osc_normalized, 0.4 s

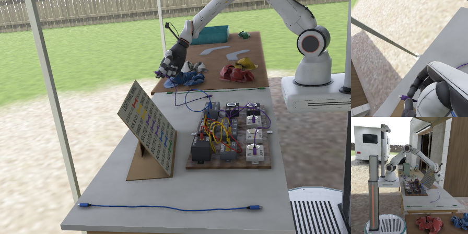R 760 -40 238, 25 90 -35, 52 -43 -74, 0, tips 25 52 154, 26 77 156, 9 64 89, -15 61 79, -31 60 72. Base. Camera 337 1661 687, 20 -91 -36, -98 -17 -11

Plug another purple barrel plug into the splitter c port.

[-0.284, -0.022, 0.173, 0.241, 0.259, -0.309, 1.00, 0.000, 0.000, 0.000, 0.000, 0.000, 0.000, 0.000, 0.000, 0.000, 0.000, 0.000, 0.000, 0.000, 0.000, 0.000, 0.000, 0.000, 0.000]
